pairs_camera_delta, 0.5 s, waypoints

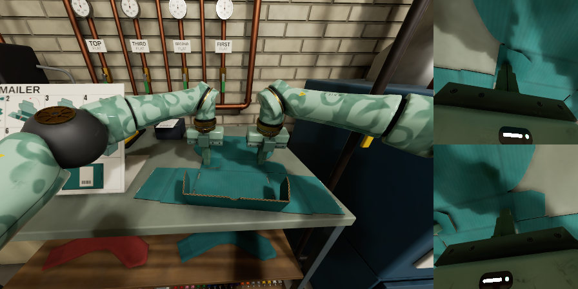R 147 53 486, 1 77 64, 100 4 -7, 0. L -34 57 504, 1 89 46, 99 4 -9, 0. Base. Head 5 28. Camera 1155, 0 -88 -47

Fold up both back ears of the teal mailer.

R: position x=+103 y=+22 z=-5 rotation rx=-10.7 ry=+0.0 rz=+1.2 | L: position x=-1 y=+4 z=+4 rotation rx=+0.0 ry=-0.2 rz=+0.3 grip=+5 | base forward=+0 left=+0 turn_left=+0.0
